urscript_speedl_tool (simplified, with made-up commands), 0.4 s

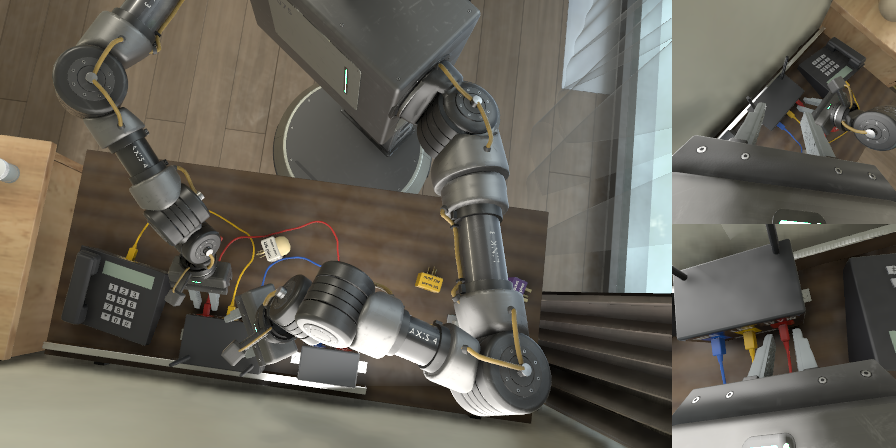R -271 1065 -23, -8 82 -57, -99 0 14, 26. L -161 850 -71, -57 79 -22, -36 0 93, 50. Base. Camera 1919, 0 99 13, 100 0 0

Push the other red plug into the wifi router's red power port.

right: speedl(in_tool([-0.012, 0.001, -0.182, 0.01, -0.01, 0.01]), a=5)
right: rq_move(109)
left: speedl(in_tool([0.000, 0.000, 0.000, 0.00, 0.00, 0.00]), a=5)
left: rq_move(138)
set_base([0.000, 0.000, 0.000])
